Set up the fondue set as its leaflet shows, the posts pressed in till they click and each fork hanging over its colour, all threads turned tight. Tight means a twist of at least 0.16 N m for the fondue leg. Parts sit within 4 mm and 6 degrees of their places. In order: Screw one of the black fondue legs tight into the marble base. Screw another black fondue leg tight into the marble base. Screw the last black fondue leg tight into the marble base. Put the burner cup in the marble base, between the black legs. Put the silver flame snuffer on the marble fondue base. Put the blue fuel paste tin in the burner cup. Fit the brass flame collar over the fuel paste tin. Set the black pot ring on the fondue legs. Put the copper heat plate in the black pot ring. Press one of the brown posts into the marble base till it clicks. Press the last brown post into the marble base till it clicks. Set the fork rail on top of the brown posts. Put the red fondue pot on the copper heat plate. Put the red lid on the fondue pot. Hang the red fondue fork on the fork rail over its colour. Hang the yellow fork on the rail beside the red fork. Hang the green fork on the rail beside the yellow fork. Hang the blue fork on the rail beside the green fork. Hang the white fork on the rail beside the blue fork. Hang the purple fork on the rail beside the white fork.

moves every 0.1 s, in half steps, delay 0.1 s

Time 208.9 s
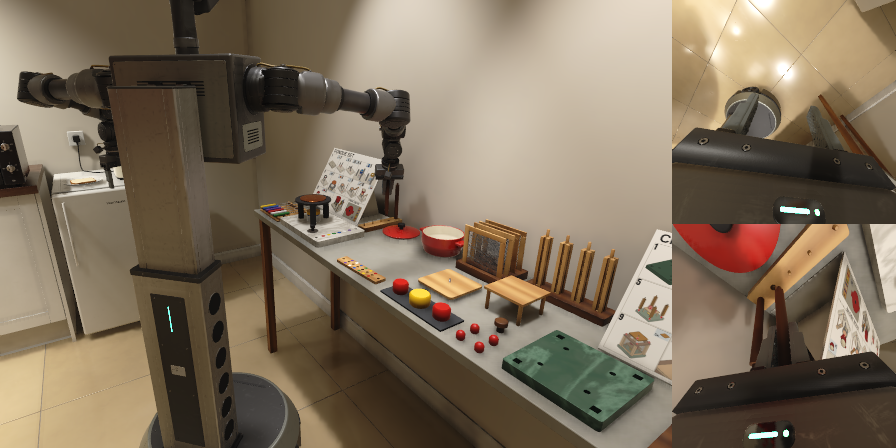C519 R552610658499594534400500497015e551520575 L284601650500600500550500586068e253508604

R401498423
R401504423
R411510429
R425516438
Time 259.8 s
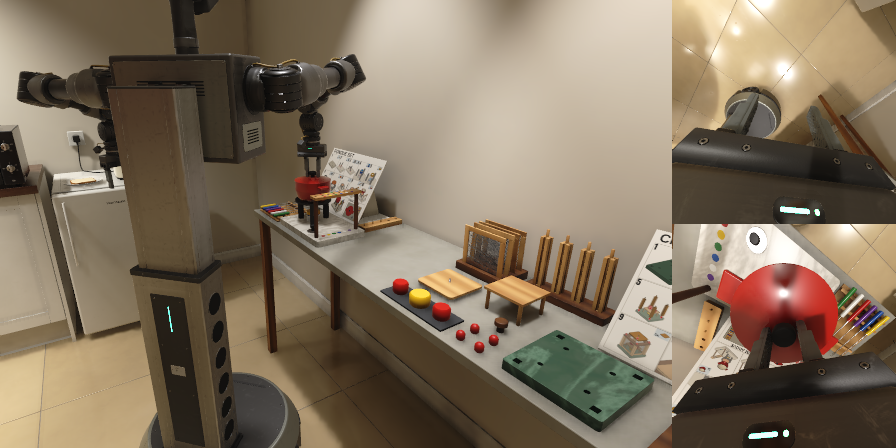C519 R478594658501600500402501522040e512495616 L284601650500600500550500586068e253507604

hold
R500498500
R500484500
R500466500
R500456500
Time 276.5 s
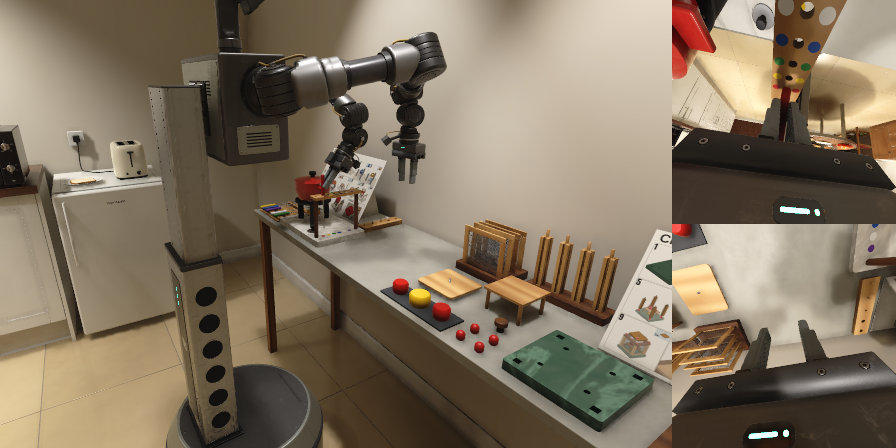C519 R561581585500600500443501582040e558487529 L490594611447580472549501413012e480499655

hold
L500502500500500500510
L500502500500500500509
hold
hold
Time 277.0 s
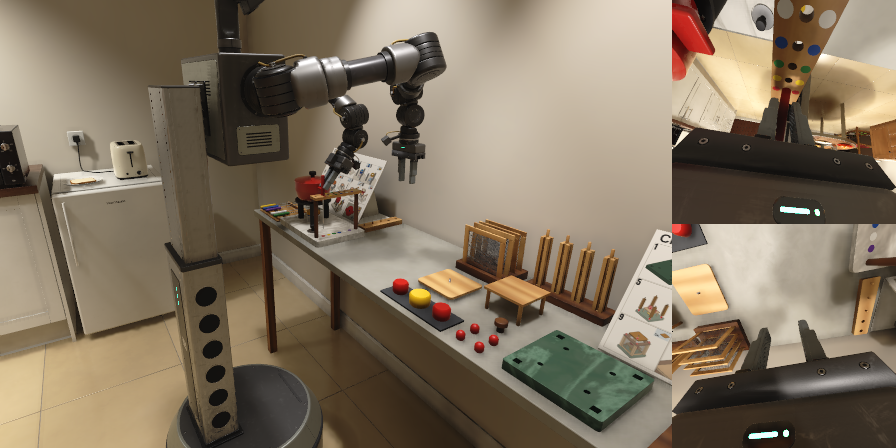C519 R561582585500600500443500582040e558487529 L490594611447580472549501413021e480499655

L506488503
L516472510
L529454517501500497500
L537442519
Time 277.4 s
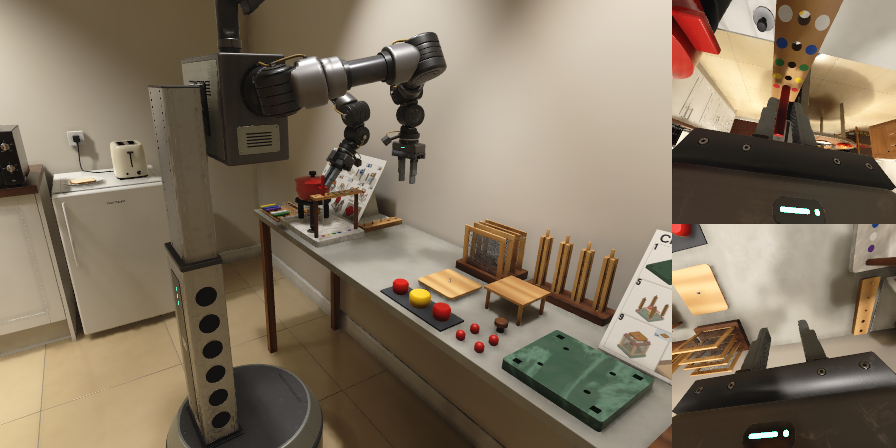C519 R561582585500600500443501582040e558487529 L493589613448580472549501413021e480495654

L546428528503500494500
L555416537506500490500
L550410557510500484500
L533416577513500477500
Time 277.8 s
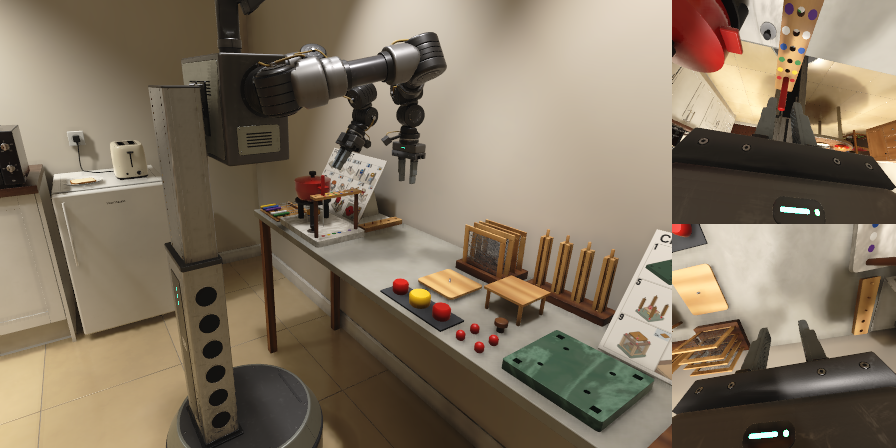C519 R562582585500600500443500582040e558487529 L504571621454585475549501413021e479480651

L501442592514500475500
L463480603515500472500
L436514603517498471500e403474609
L422538592517498471500e399490604
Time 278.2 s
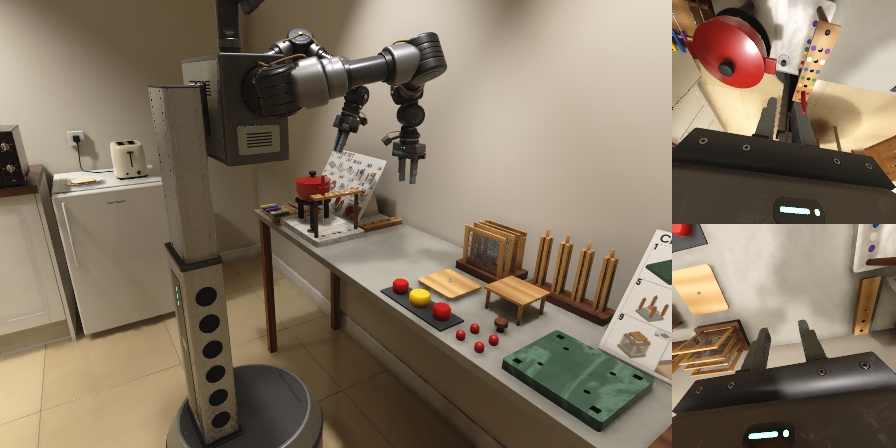C519 R562582585500600500443500582040e558487529 L499566642473595485550501413021e463470668

L417548579515500472500e400510597
L413552572515500472500e394534600
L411552567517500471500e391542590
L409552563517500473500e389552581
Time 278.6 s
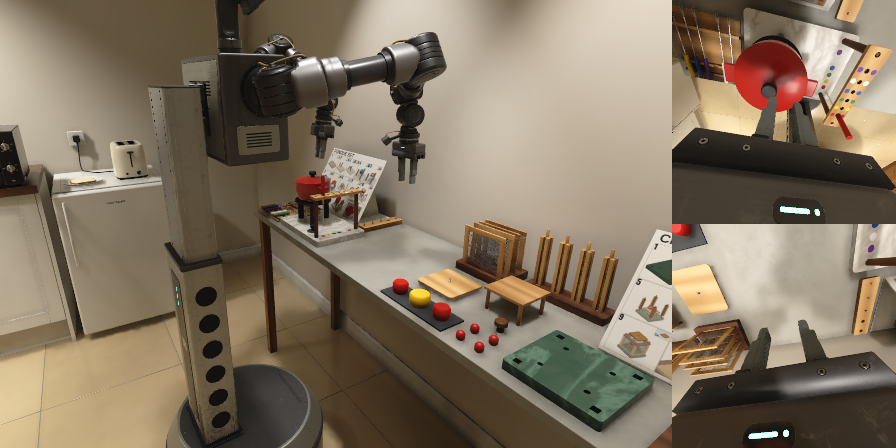C519 R562581585500600500443500582040e558487529 L481576658493600496550500414021e441475688

L406550562517500473500e379562574
L403550560517498471500e365578566
L400548554517498471500e353580552
L399546548517500471500e344580534
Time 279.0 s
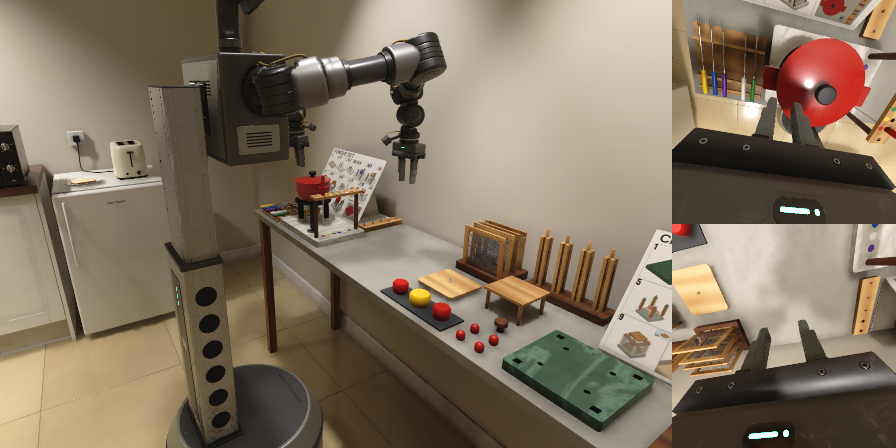C519 R561582585500600500443501582040e558487529 L460587670514599508551500414021e412490702

L397546545517500471500e316590519
L397544540517500471500e284590488
L397542536516498474500
L407534528515498477500
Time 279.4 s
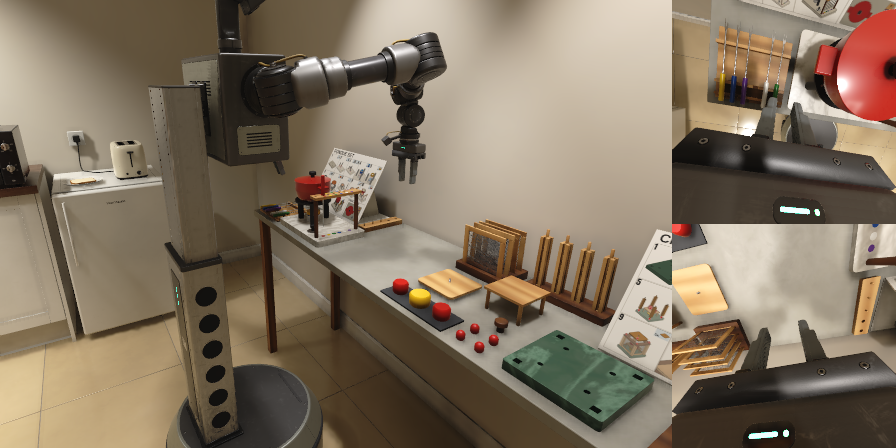C519 R561582585500600500443500582040e558487529 L438597678534592519551499414021e369508700

L414530525513498477500
L417532527513500477500
L421532530515500477500e365500397
L429530532516500478500
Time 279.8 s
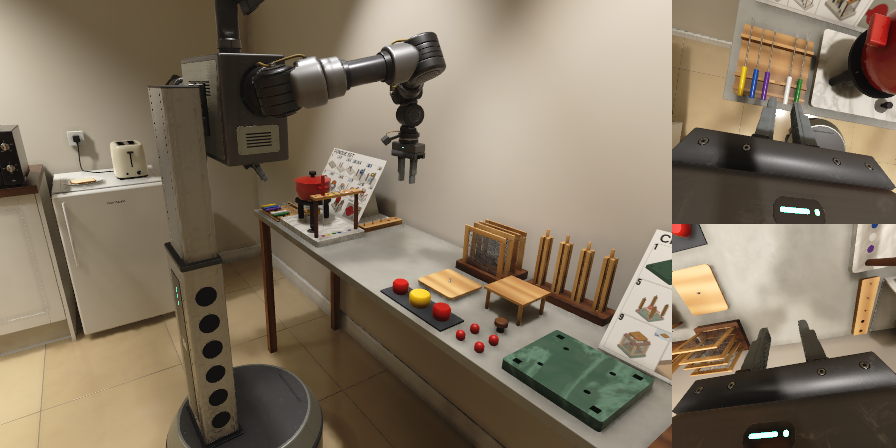C519 R561581585500600500443500582040e558487529 L420604684547584528552500415021e334511680

L448532529510500481500e463498463
L462532527508500485500e520482521
L468532526507500487500e548482549
L472532524507500487500e556500552
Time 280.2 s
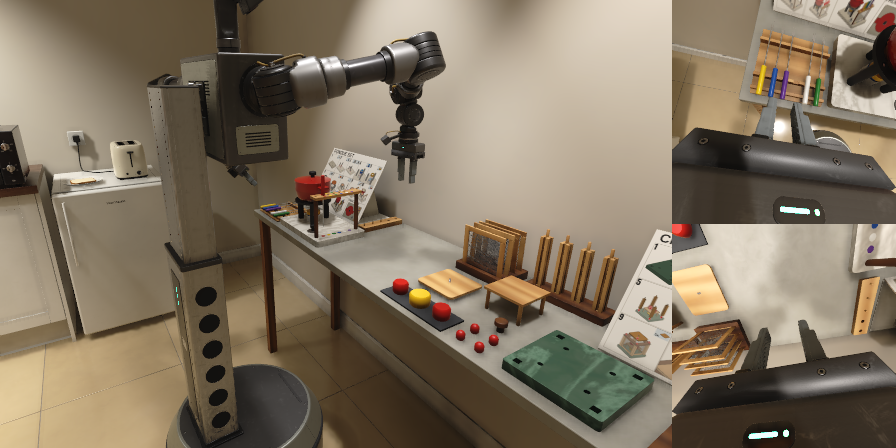C519 R561581585501600500443501582040e558487529 L410611689556576534552500415021e333508680

L479548538510500484500
L489572557514498479500
L513582561512498480500e605604551
L538580552508500485500e572598521
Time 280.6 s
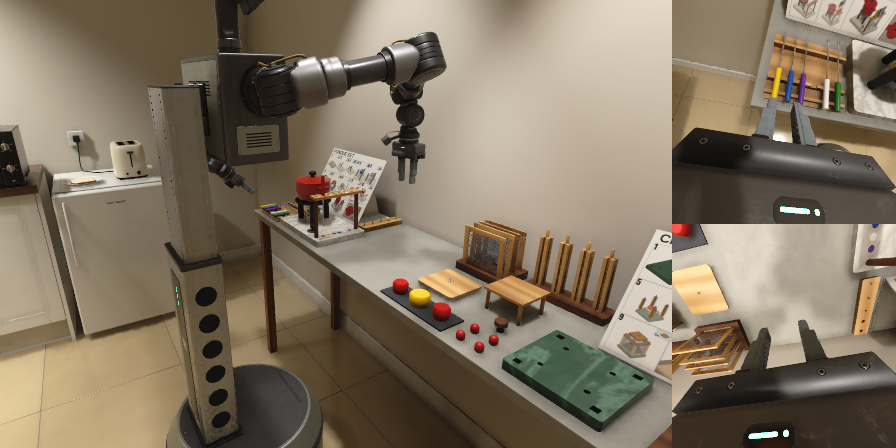C519 R561581585501600500443501582040e558487529 L407624700565565539552500415021e353522692

L545560540505498493500e540570504
L539538527504498495500e521546498
L523518515
L510506506
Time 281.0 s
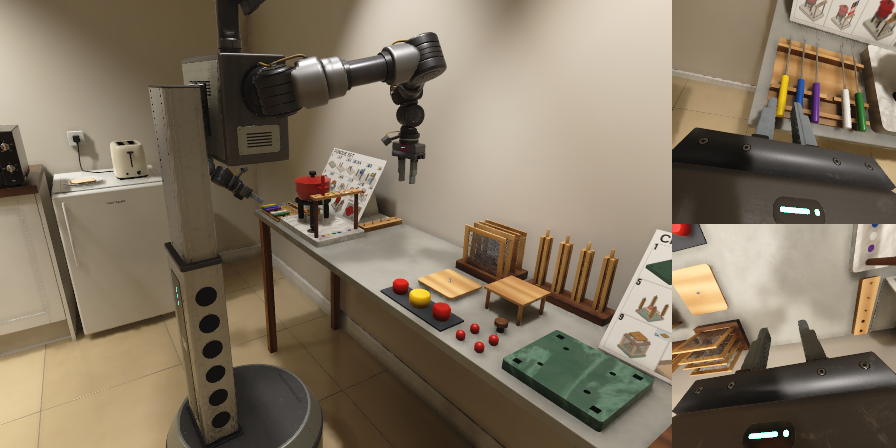C519 R561582585500600500443500582040e558487529 L415634706568561541552500415021e358533692

hold
hold
hold
hold
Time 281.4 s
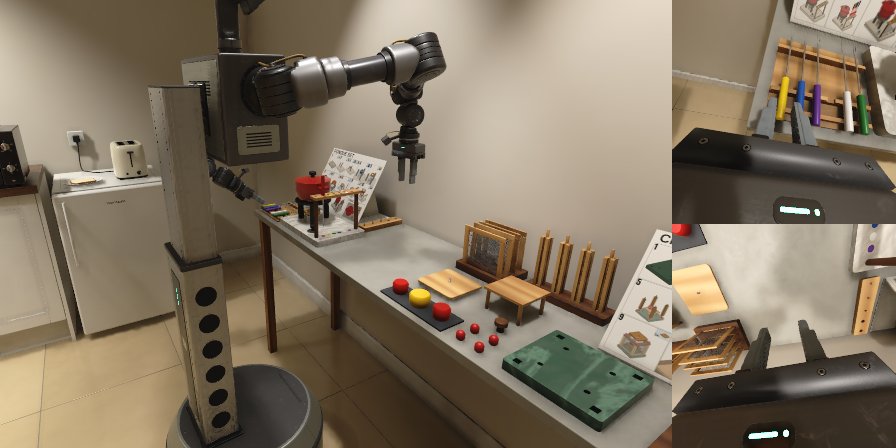C519 R561582585500600500443501582040e558487529 L415634706567561541552500415021e359533692

hold
L499500498
L501500497
hold
hold
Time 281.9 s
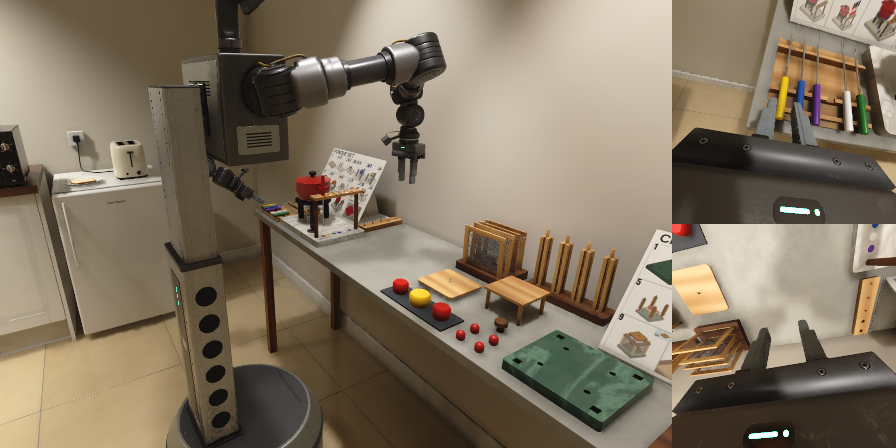C519 R561582585500600500443501582040e558487529 L415634706567561541552500415021e359533692

L501500502
L509508509
L519516515500498500500e505514497
L528524519
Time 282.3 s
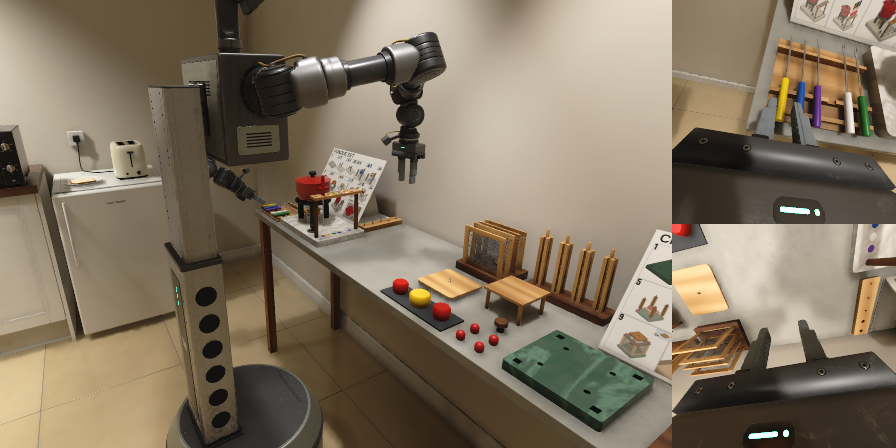C519 R561581585501600500443501582040e558487529 L418636708567561541553500415021e360534692

L528526519
L526522516
L516516510
L509508504
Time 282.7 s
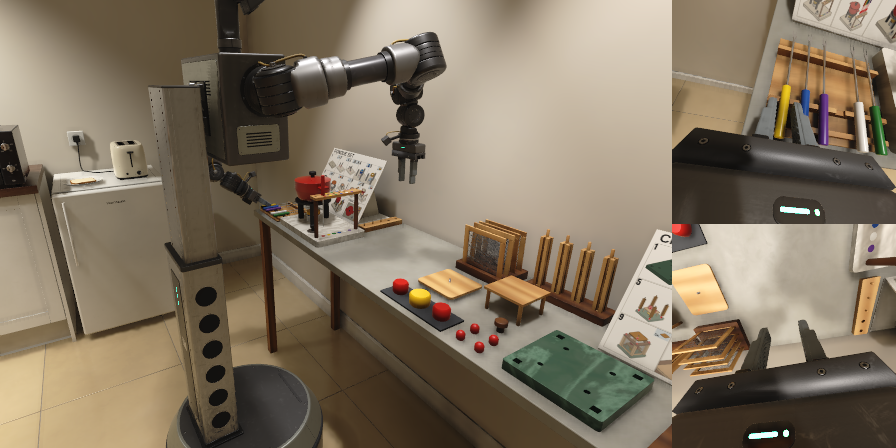C519 R561582585500600500443501582040e558487529 L423641711567561542553500415021e363538692

hold
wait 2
L500498500500500500479
hold
hold
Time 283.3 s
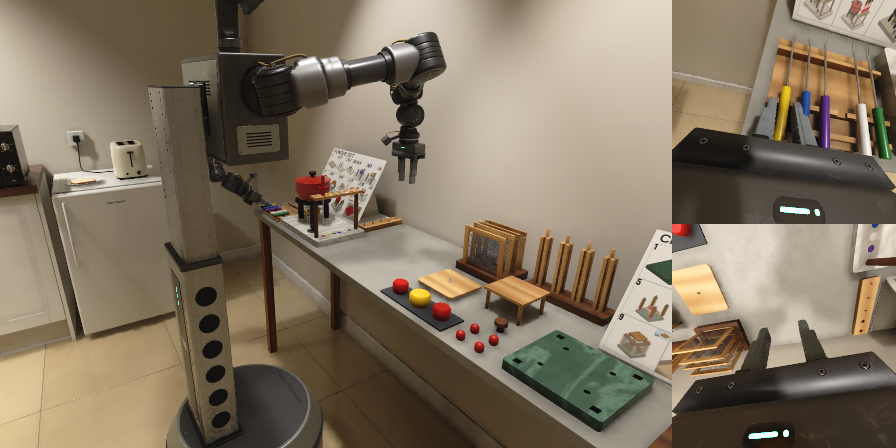C519 R561582585500600500443501582040e558487529 L423641711567561542553500415021e363539692

hold
hold
hold
L500486500
L502462499501500502500
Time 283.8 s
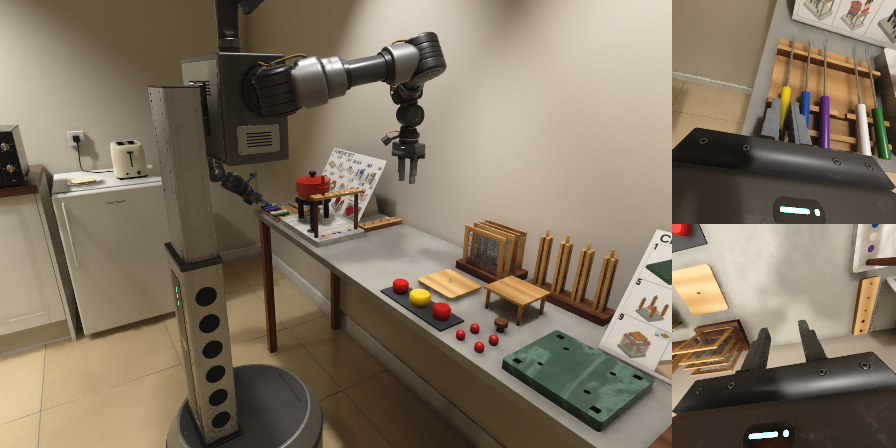C519 R561582585500600500443501582040e558487529 L423640711567561542553500415012e363538692

L515436494498500505500
L536416486494500510500
L557412479489500514500
L572416474486500521500
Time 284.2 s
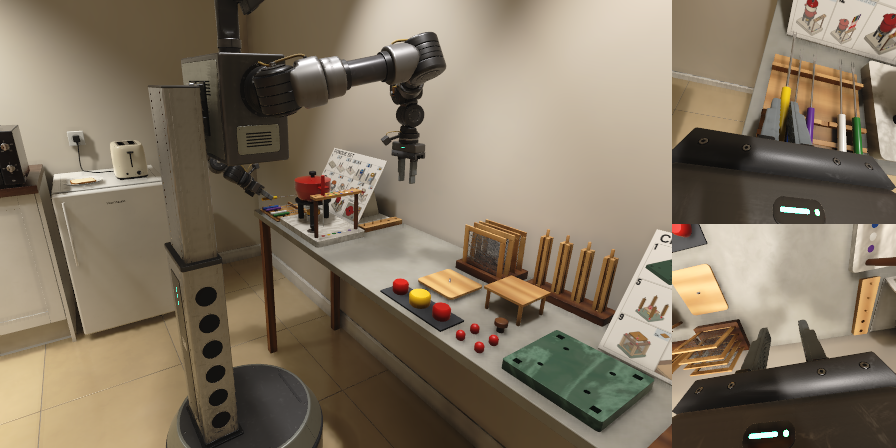C519 R561581585501600500443501582040e558487529 L428626710563566541554501416012e356523694

L578426468483502524500
L578436468482502525500
L576444472483500524500
L577448474484500526500
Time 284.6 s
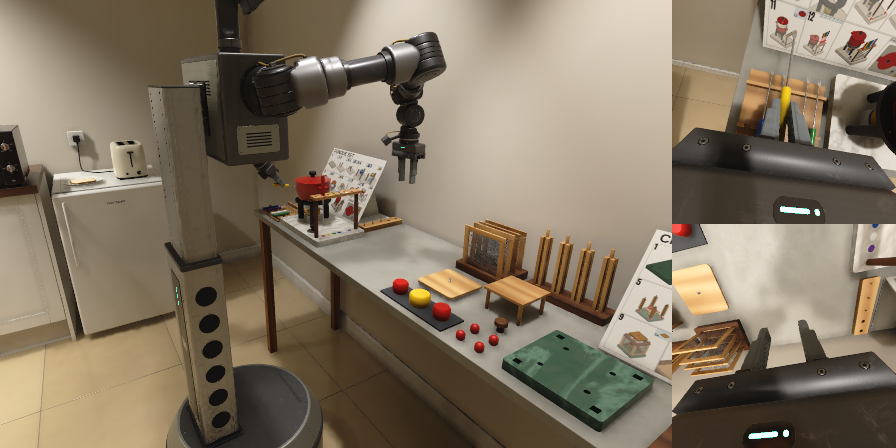C519 R561582585501600500443501582040e558487529 L444611703552580532553499415012e360517696

L578448473483500529500
L581446469483500529500e646482537
L587440464483498532500
L590434456481498533500
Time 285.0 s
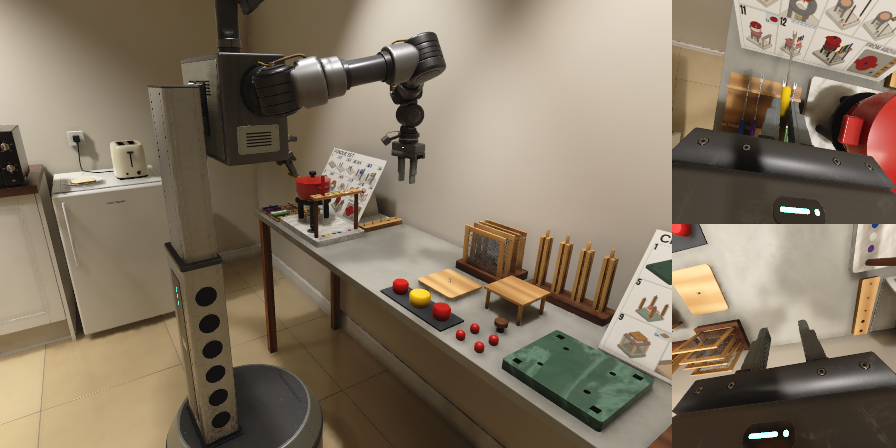C519 R561581585501600500443501582040e558487529 L461599697536591521552500415012e387513704

Re500502500 L586432444480498535500e673436503
L580430433479498533500e671404483
L572426426481498533500e657382463
L561424419481500533500e640378445
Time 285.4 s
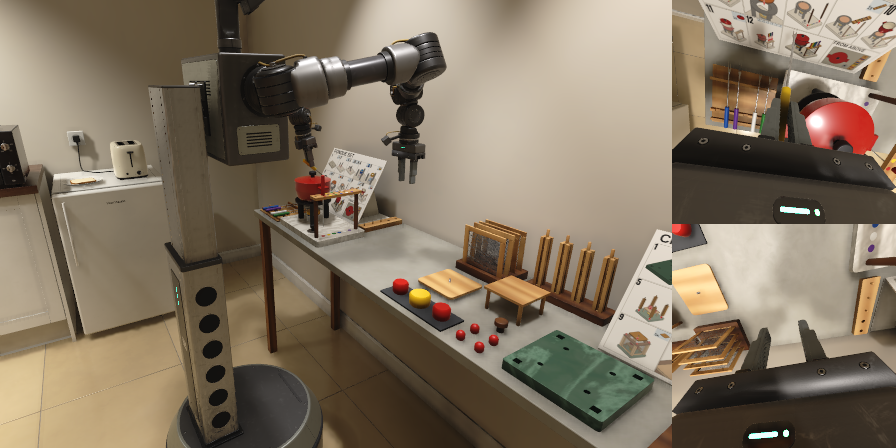C519 R562581585500600500443501582040e558487529 L478585685513599508553500415012e421495701

L550424411481500533500e623392434
L541424405480500531500e605412429
L531428398480500531500e594424424
L522428394480500531500e584438423
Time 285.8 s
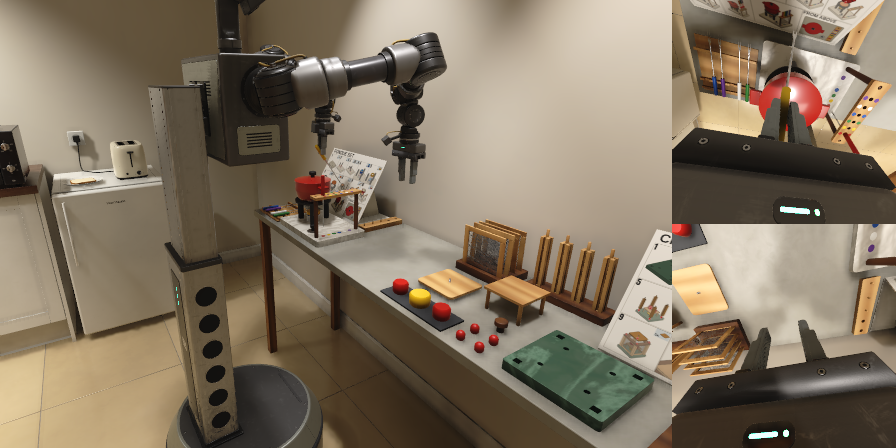C519 R562582585500600500443500582040e558487529 L488569666490599494553500415012e444475686

L515430391481500533500e573448424
L513432390480498531500e567454420
L512432385480498531500e562458416
L512442384480500531500e561470414
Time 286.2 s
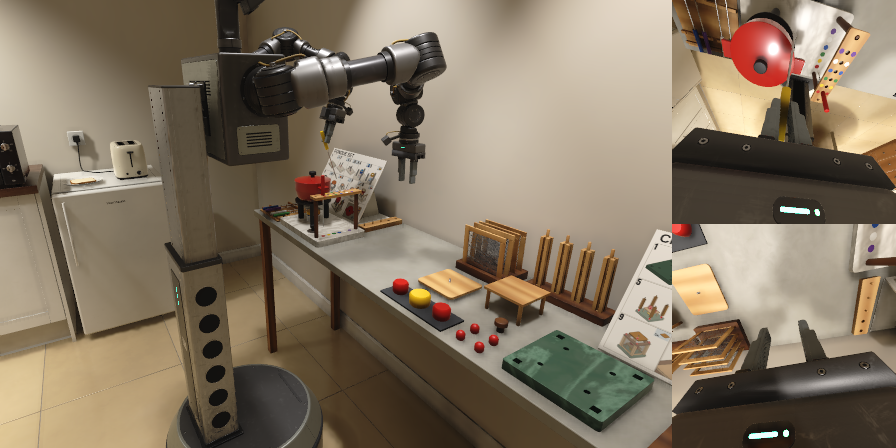C519 R561582585500600500443501582040e558487529 L492554643468593481554501416012e458464669

L512456381479500529500e562490420
L512488392483500524500
L509530414489500517500
L505554445492500511500
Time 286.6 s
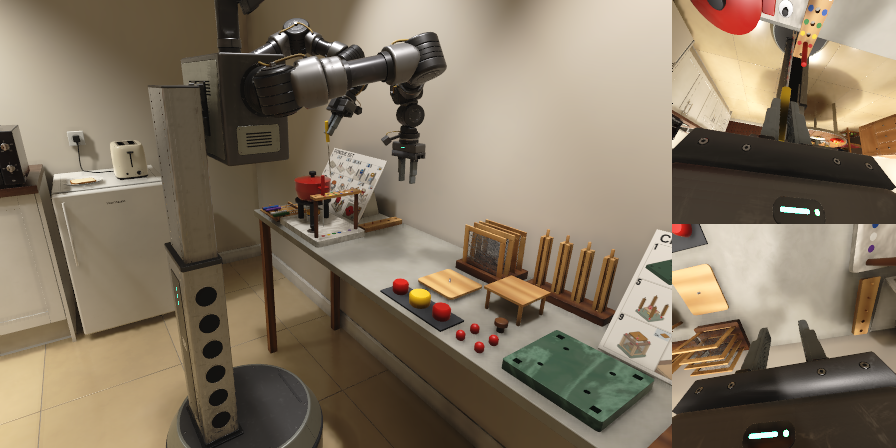C519 R561581585501600500443500582040e558487529 L495548619451582470553501415012e471467655

L501552477
L500534496498500501500
hold
L497502499
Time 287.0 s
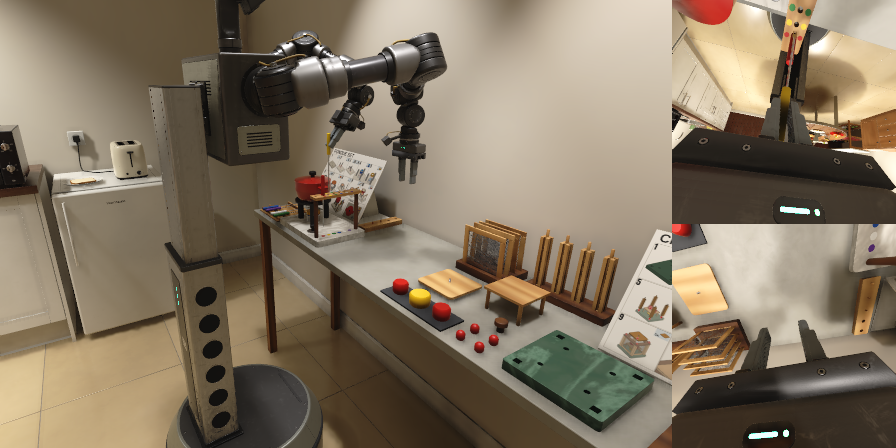C519 R562582585500600500443501582040e558487529 L495557614448579468553501415012e474474655

hold
L500500500
hold
hold
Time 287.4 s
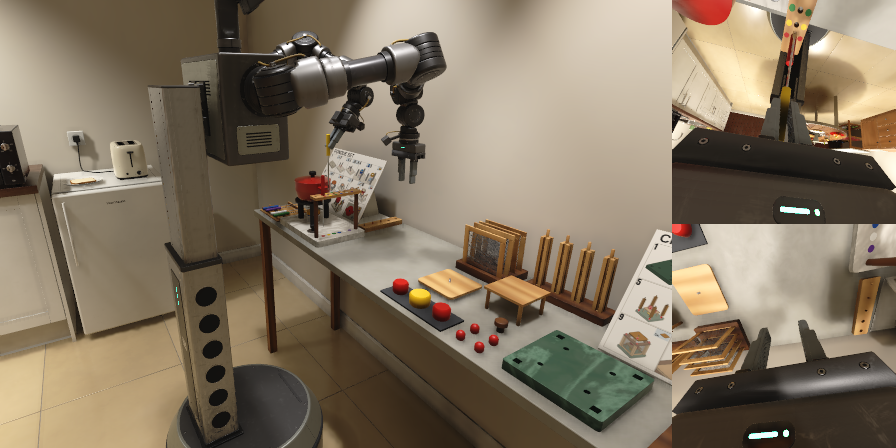C519 R561582585500600500443500582040e558487529 L495557614448579468553501415012e474474655

L499500503
L499500503
hold
hold
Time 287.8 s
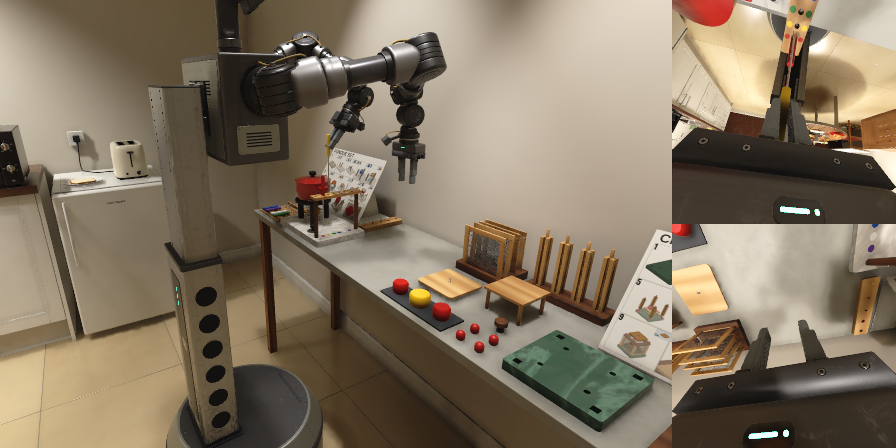C519 R561582585500600500443500582040e558487529 L495557614448579468553501415012e474474655

L498504496499500498500
L495508494499502498500
L495512496
L497514499
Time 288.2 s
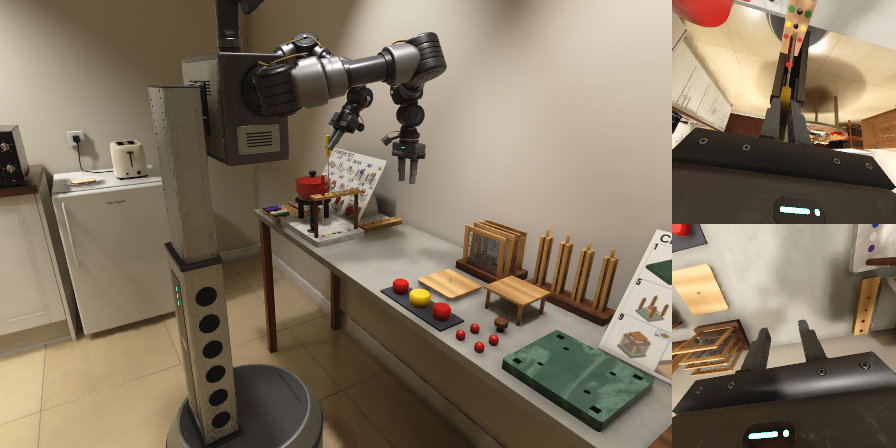C519 R561582585500600500443501582040e558487529 L495559614448579468552500415012e474475656

L500514500
L500512500
L500508500
hold
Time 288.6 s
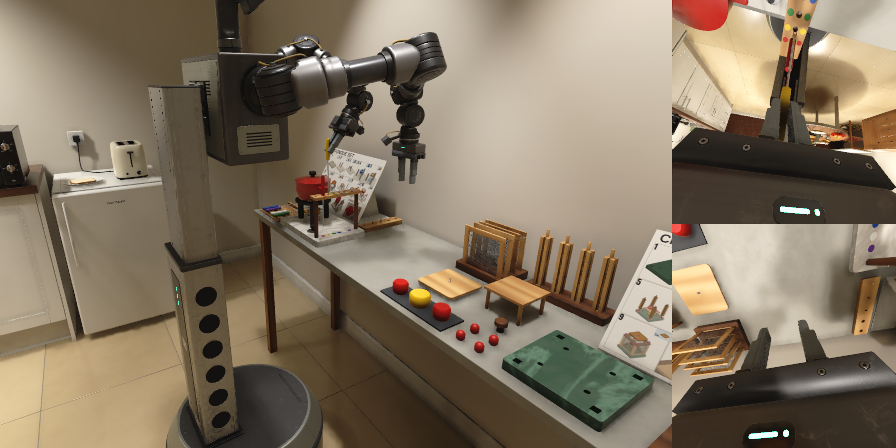C519 R562582585500600500443500582040e558487529 L495561614448579468552500415012e475477656

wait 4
L499500498
hold
hold
L497498499
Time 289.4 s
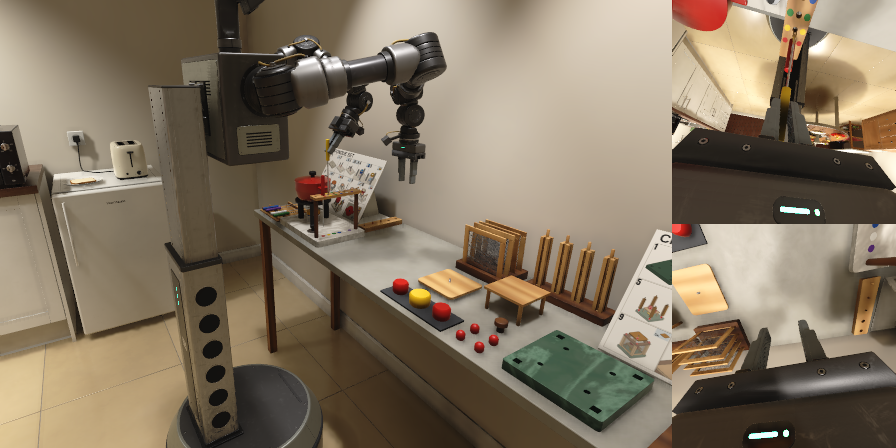C519 R561582585500600500443500582040e558487529 L494562613448579468552500415012e475477656

hold
L500502500
L500514500
L500526500
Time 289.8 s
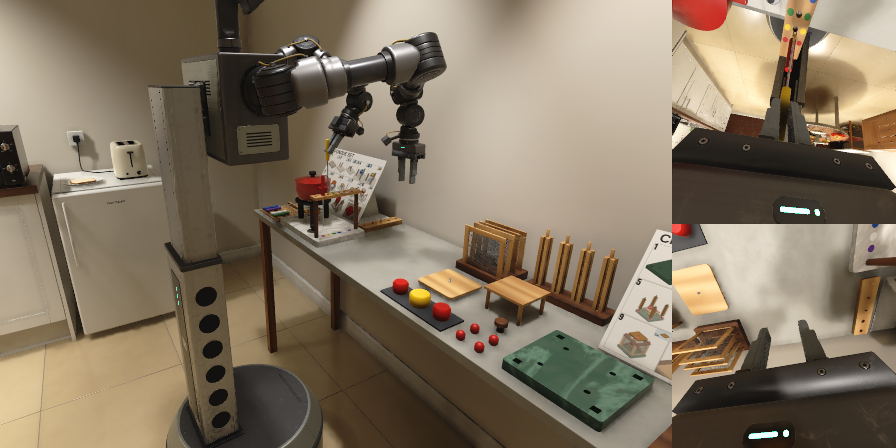C519 R561581585500600500443500582040e558487529 L494563613448579468552500415012e475478657

L500534500
L500542500
L499560498
L499576498
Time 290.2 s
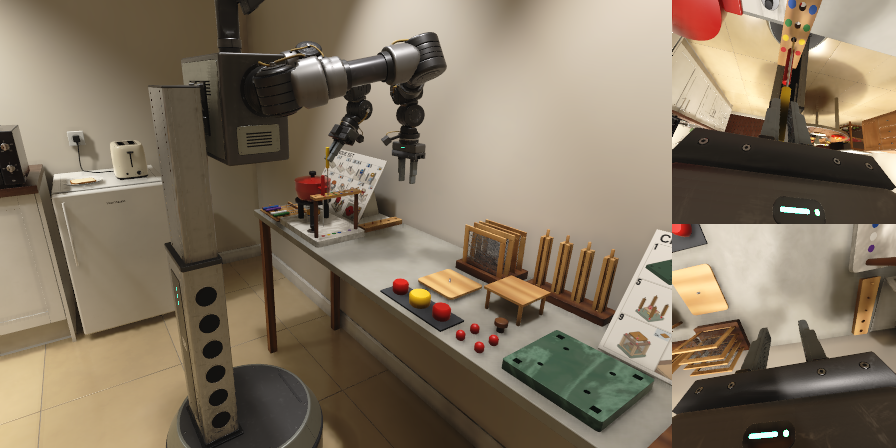C519 R561582585500600500443501582040e558487529 L494572613448579468552500415012e477484657

L500582500
L500580500
L500564500
L500548500
